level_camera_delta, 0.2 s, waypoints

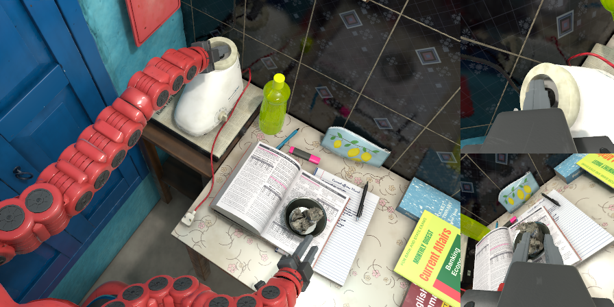R 213 1070 258, 50 52 69, 44 53 -72, 21. L -11 982 806, 47 56 68, 17 70 -69, 0. Camera 1250, 1 90 43, 100 -1 0

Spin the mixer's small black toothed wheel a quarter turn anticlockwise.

R501500501500498500500 L500502502500500500501
